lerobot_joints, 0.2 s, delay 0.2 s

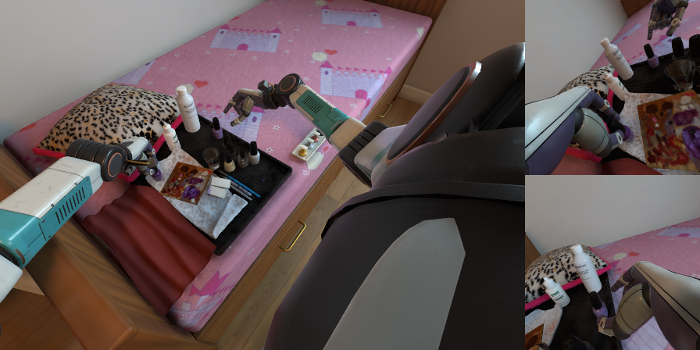R joints 18 40 10 59 92 -48 -7, 572 -486 89, 36 69 -63, 88 -47 0, 27, tips 15 16 122, 15 79 123, 6 36 86, -9 32 78, -18 32 70. L joints 71 -6 -93 46 58 -30 21, 620 -211 74, 5 -11 -99, -71 70 -11, 15, tips 15 -33 121, 23 -62 122, 6 -63 123, -8 -28 65, -16 -31 56. Torso joints 298. Camera 116 -59 615, 36 -47 -81, -79 -61 0
{"right_j1.pos": 18.0, "right_j2.pos": 40.1, "right_j3.pos": 10.2, "right_j4.pos": 59.1, "right_j5.pos": 92.0, "right_j6.pos": -47.7, "right_j7.pos": -7.0, "right_grip.pos": 29, "right_thumb_x.pos": 14.7, "right_thumb_y.pos": 16.0, "right_thumb_z.pos": 122.0, "right_index_x.pos": 15.1, "right_index_y.pos": 79.4, "right_index_z.pos": 123.0, "right_middle_x.pos": 6.4, "right_middle_y.pos": 36.4, "right_middle_z.pos": 86.3, "right_ring_x.pos": -8.6, "right_ring_y.pos": 31.7, "right_ring_z.pos": 78.1, "right_little_x.pos": -18.2, "right_little_y.pos": 31.9, "right_little_z.pos": 70.2, "left_j1.pos": 70.7, "left_j2.pos": -6.4, "left_j3.pos": -93.4, "left_j4.pos": 46.3, "left_j5.pos": 57.8, "left_j6.pos": -29.5, "left_j7.pos": 21.4, "left_grip.pos": 16, "left_thumb_x.pos": 15.3, "left_thumb_y.pos": -32.6, "left_thumb_z.pos": 121.1, "left_index_x.pos": 23.3, "left_index_y.pos": -62.3, "left_index_z.pos": 122.3, "left_middle_x.pos": 6.3, "left_middle_y.pos": -63.3, "left_middle_z.pos": 122.7, "left_ring_x.pos": -7.8, "left_ring_y.pos": -28.3, "left_ring_z.pos": 64.7, "left_little_x.pos": -16.4, "left_little_y.pos": -31.3, "left_little_z.pos": 56.4, "t1.pos": 298.2}

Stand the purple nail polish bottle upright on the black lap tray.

{"right_j1.pos": 18.3, "right_j2.pos": 40.0, "right_j3.pos": 10.1, "right_j4.pos": 58.8, "right_j5.pos": 92.1, "right_j6.pos": -47.8, "right_j7.pos": -7.3, "right_grip.pos": 28, "right_thumb_x.pos": 15.1, "right_thumb_y.pos": 16.4, "right_thumb_z.pos": 122.2, "right_index_x.pos": 15.7, "right_index_y.pos": 78.3, "right_index_z.pos": 122.9, "right_middle_x.pos": 6.3, "right_middle_y.pos": 36.3, "right_middle_z.pos": 86.8, "right_ring_x.pos": -9.0, "right_ring_y.pos": 31.0, "right_ring_z.pos": 77.3, "right_little_x.pos": -17.7, "right_little_y.pos": 32.2, "right_little_z.pos": 71.0, "left_j1.pos": 70.7, "left_j2.pos": -6.3, "left_j3.pos": -93.4, "left_j4.pos": 46.4, "left_j5.pos": 57.7, "left_j6.pos": -29.6, "left_j7.pos": 21.5, "left_grip.pos": 0, "left_thumb_x.pos": 16.3, "left_thumb_y.pos": -44.7, "left_thumb_z.pos": 117.1, "left_index_x.pos": 21.6, "left_index_y.pos": -55.3, "left_index_z.pos": 121.4, "left_middle_x.pos": 6.0, "left_middle_y.pos": -56.4, "left_middle_z.pos": 120.3, "left_ring_x.pos": -8.0, "left_ring_y.pos": -28.4, "left_ring_z.pos": 62.8, "left_little_x.pos": -16.0, "left_little_y.pos": -31.4, "left_little_z.pos": 57.5, "t1.pos": 298.2}
